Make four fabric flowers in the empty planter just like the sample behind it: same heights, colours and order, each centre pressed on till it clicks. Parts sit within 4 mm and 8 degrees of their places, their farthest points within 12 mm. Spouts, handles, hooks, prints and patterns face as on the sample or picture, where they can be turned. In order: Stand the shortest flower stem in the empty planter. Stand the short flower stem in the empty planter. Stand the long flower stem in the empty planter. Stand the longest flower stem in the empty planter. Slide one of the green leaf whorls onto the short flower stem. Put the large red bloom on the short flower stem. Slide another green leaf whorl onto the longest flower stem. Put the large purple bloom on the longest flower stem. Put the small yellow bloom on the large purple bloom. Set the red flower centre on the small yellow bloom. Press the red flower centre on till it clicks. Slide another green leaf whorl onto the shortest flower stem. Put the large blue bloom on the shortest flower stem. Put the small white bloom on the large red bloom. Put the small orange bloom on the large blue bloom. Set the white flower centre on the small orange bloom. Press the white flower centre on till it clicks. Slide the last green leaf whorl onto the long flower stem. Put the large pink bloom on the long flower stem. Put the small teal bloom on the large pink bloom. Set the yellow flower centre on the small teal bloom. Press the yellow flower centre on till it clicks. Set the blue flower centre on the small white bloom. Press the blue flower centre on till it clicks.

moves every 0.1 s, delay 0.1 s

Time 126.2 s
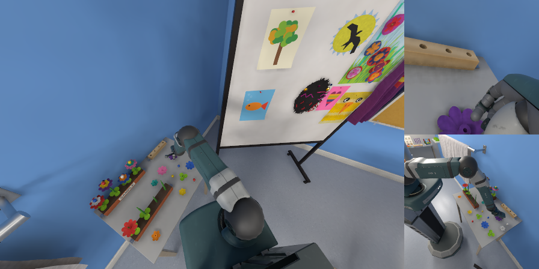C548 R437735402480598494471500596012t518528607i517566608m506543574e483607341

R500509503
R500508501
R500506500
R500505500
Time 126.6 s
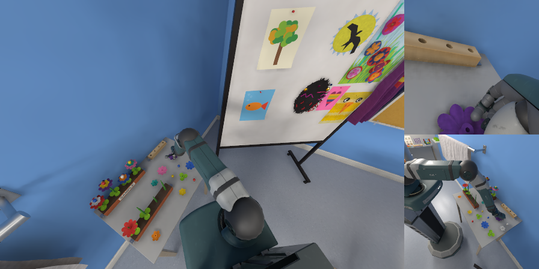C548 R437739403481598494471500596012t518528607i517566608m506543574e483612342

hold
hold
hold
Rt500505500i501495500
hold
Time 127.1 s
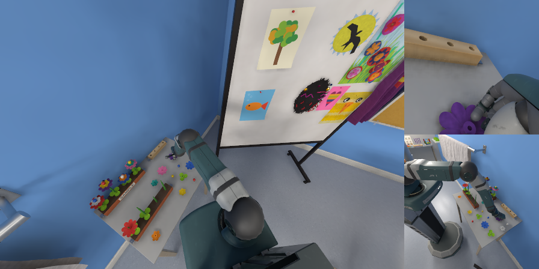C548 R437739403480598494471500596011t518528607i517566608m506543574e483613342

Ri501495500
Ri500495500
Rt500499500i500499500
Rt500499499i500498499m500500499
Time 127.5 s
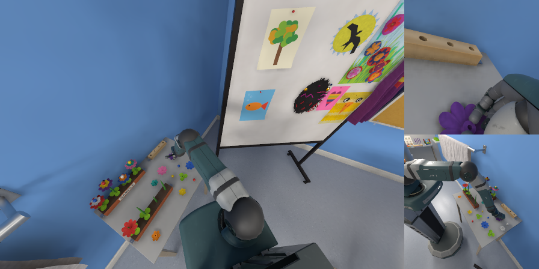C548 R437739403480598494471500596005t518532607i518560608m506543574e483613342

Rt500501498i500498498m500500497
hold
R500497500t501504499i501496499m500500497
R500491499t500503499m500500497
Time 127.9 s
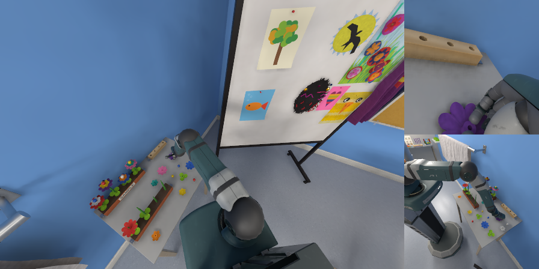C548 R437739403480598494471500596004t518532606i518559607m506544571e483613342

R498483492m500500497
R495477480500498500500t500503499m500500497
R491474467500495500500i500496498m500500497
R488472457500493500500m500500497
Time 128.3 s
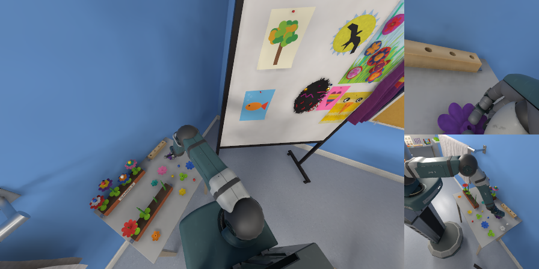C548 R436732398480598494469500595004t518533606i519559608m506544568e482606340

R487472452500493500500
R486472450500492500500
R486473449499492500500m500501499
R485473449499492500500
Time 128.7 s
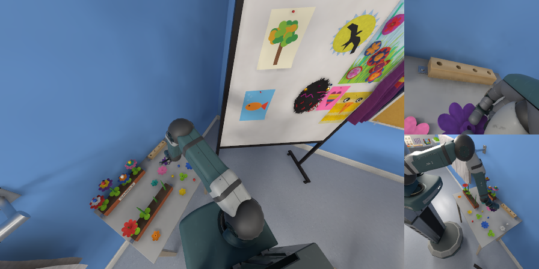C548 R431721379481598492459499591003t518533607i518559608m507544565e478590333

R485474449499491500500
R485474449500490500500
R485474449500490500500
R485474448499490500500
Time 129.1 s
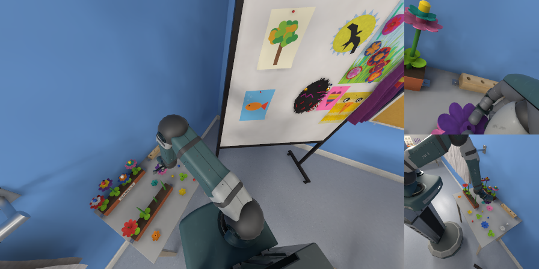C548 R426710358482598490448499585004t518533607i518559608m506545565e475577323

R484475448499490500500
R484475448499489500500
R485475448499489500500
R485474448499489500500
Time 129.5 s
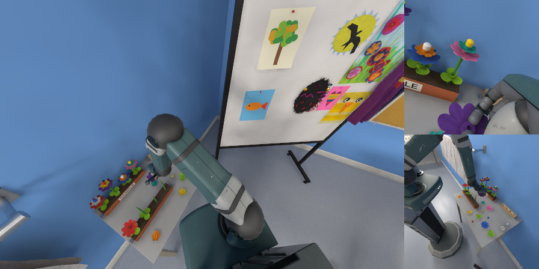C548 R420699338484598487436499577004t518533607i518559608m506545565e473567310

R485475448499488500500
R485475447500488500500
R485475448500488500500
R485475449499488500500
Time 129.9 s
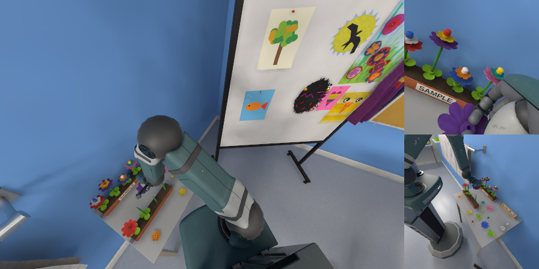C548 R415689317486598485424499565004t518533607i518559608m506545565e474557297

R487479456499490499500
R491485467499493500500
R495492480500496500500
R497497491500498500500
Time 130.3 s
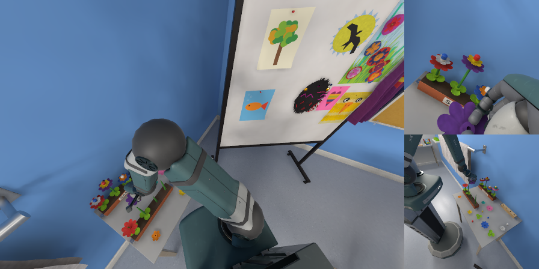C548 R411681302488598483417500555004t518533607i518559608m506545565e477551287

hold
hold
R500500499
hold
R501500499
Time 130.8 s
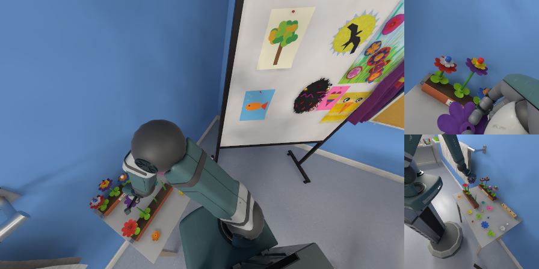C548 R410681301489598483416500554004t518533607i518559608m506545565e478550286

R503501496500499499500
R506501492500498498500
R508502488499497496500
R508502487499496493500
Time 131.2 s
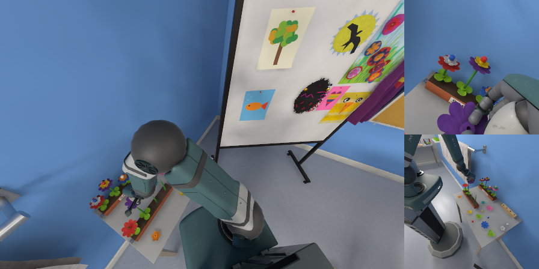C548 R412681298491598482415501553004t518533607i518559608m506545565e478550285

R507503488499495491500
R505503490499495491500
R504504492499496493500
R503505495500497495500
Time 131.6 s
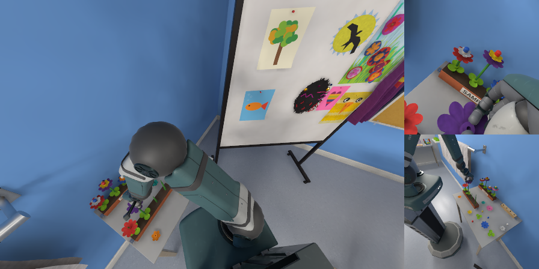C548 R415683294503598481413512547004t518533607i518559608m506545565e478549283

R502505497
R500504499
R500504500
R500505500
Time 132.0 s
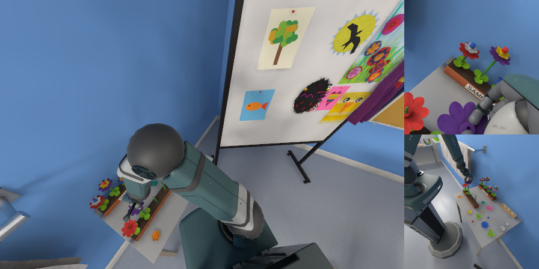C548 R415685293507598481412515545004t518533607i518559608m506545565e477550283

R500507500
R500510500
R500513500
R500514500
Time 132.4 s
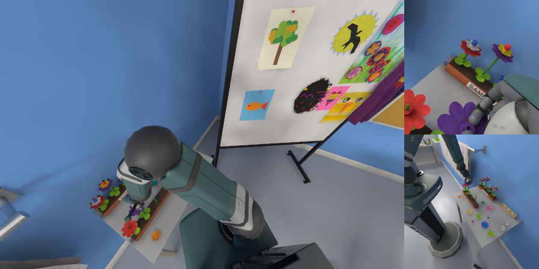C548 R415688293507598481412515545004t518533607i518559608m506545565e475552284

R500514500
R500511500
R501507500
hold
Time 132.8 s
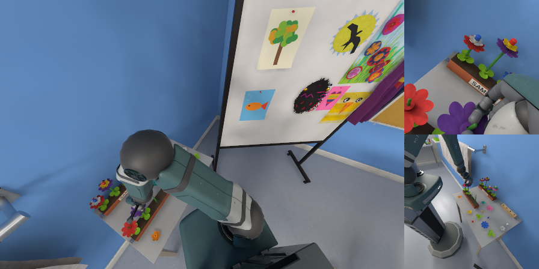C548 R415693293507598481412515545004t518533607i518559608m506545565e471556285

hold
hold
Rt500502499
Rt500501500i500499500
R500499500t500499500i500501500
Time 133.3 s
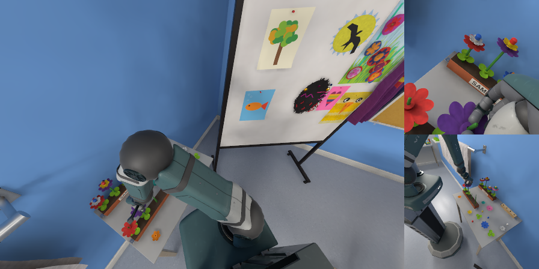C548 R416693293507598481412515545004t518533607i518559608m506545565e471556285

Rt500496500i500503500
Rt500494500i499506500
Rt500496500i499506500m500500502
Rt500499500m500499505
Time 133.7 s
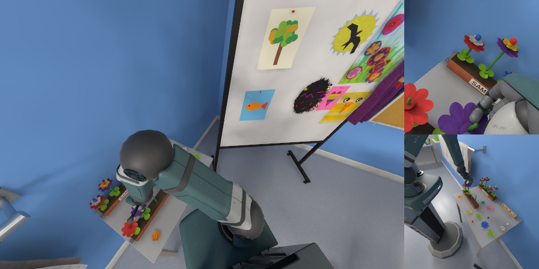C548 R415693293507598481412515545010t518528607i518563608m506545565e471556285

Rm500500506
R500499500m500500506
R500493501m500500505
R502487503500501500500
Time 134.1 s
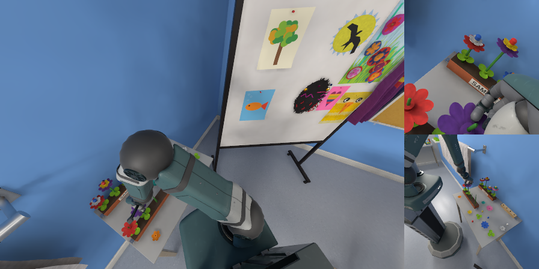C548 R415693293507598481412515545012t518528607i517566608m506544571e471556285

R509486509500503500500
R518491515500505501500
R528502523500508502500
R537514528500511502500
